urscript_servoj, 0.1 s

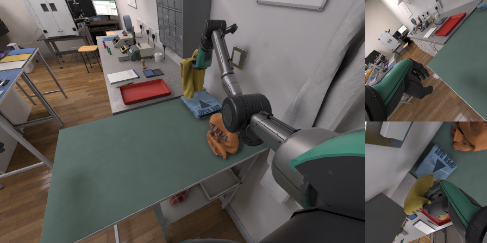R joints 64 16 5 54 5 -84 162, 721 -418 1172, 94 -3 -33, -33 -14 -93, 0, tips 12 42 122, 21 57 125, 4 57 125, -12 53 122, -28 54 110. L joints 13 57 1 112 63 -67 0, 498 330 1103, 16 -6 -98, -93 32 -18, 27, tips 15 -26 125, 21 -67 125, 4 -68 125, -13 -68 121, -28 -70 109. Torso joints 377. Base. Head -25 42. Camera 85 -35 1441, 66 -31 -68, -42 -91 1
servoj([1.1232, 0.2713, 0.0952, 0.9461, 0.0820, -1.4673, 2.8252]) # right
rq_move(254) # right
set_thumb([0.012, 0.042, 0.122]) # right
set_index([0.021, 0.057, 0.125]) # right
set_middle([0.004, 0.057, 0.125]) # right
set_ring([-0.012, 0.053, 0.122]) # right
set_little([-0.028, 0.054, 0.110]) # right
servoj([0.2347, 0.9944, 0.0211, 1.9552, 1.1070, -1.1746, 0.0062]) # left
rq_move(184) # left
set_thumb([0.015, -0.026, 0.125]) # left
set_index([0.021, -0.067, 0.125]) # left
set_middle([0.004, -0.068, 0.125]) # left
set_ring([-0.013, -0.068, 0.121]) # left
set_little([-0.028, -0.070, 0.109]) # left
set_torso([0.377])
set_base([0.000, 0.000, 0.0000])
set_head([-0.4353, 0.7337])

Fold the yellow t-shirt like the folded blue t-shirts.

servoj([1.1579, 0.2693, 0.1092, 0.8317, 0.0823, -1.3018, 2.8283]) # right
rq_move(255) # right
set_thumb([0.018, 0.066, 0.110]) # right
set_index([0.020, 0.041, 0.118]) # right
set_middle([0.005, 0.050, 0.122]) # right
set_ring([-0.012, 0.052, 0.122]) # right
set_little([-0.027, 0.054, 0.110]) # right
rq_move(183) # left
set_thumb([0.015, -0.025, 0.125]) # left
set_ring([-0.013, -0.067, 0.121]) # left
set_little([-0.027, -0.069, 0.109]) # left
set_base([0.000, 0.000, 0.0003])
